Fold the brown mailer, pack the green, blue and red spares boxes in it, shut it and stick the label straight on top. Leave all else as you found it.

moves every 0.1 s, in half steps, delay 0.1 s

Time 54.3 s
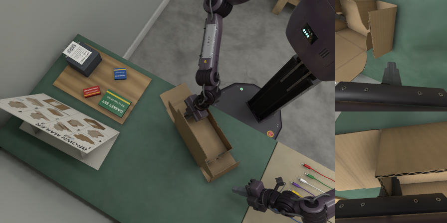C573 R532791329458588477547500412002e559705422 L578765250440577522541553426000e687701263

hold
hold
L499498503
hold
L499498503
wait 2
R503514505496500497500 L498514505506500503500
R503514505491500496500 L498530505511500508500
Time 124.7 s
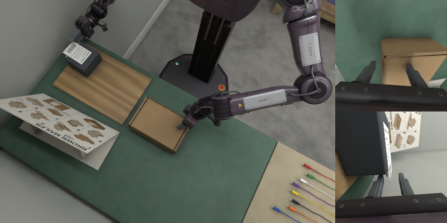C573 R397772414445507417496400494034e494716487 L529776322465593497450479416070e625687327

hold
R503498501
hold
R501496502501500502500
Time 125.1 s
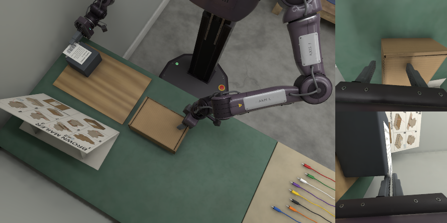C573 R397772414445507417496400494000e494716487 L529776322464593497450479416070e625687327

R503494501505498509500
R503492501510498517500
R503486501516498525500
R504482500522496531500
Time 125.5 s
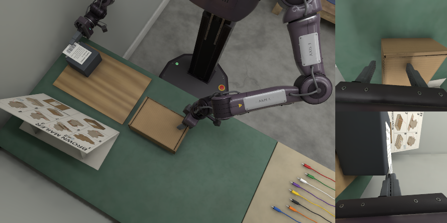C573 R397771413445507417503401490000e494715488 L529776322464593498450479416070e625687327

R506476499524496535500
R508472498521494534500
R510462497518494529500
R508454498515494523500
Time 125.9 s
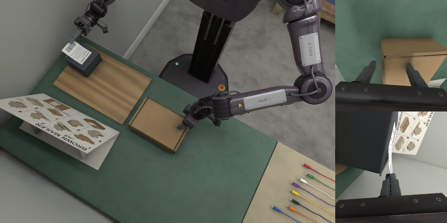C573 R397767413444507417527407475000e496713491 L529776322464593498450479416070e625687327

R506444499511496517500
R506442499508498510500e503476530
R504450500504498507500
R503462498
